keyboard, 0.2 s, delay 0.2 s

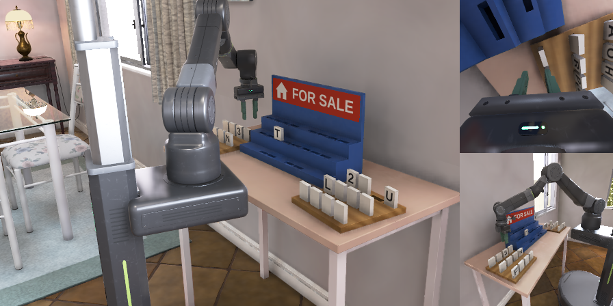R 56 500 1886, 0 100 -1, -95 0 -30, 34. Base. Camera 1391, -2 33 94, 100 5 0

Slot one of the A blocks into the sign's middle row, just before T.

> a9 w10 q1
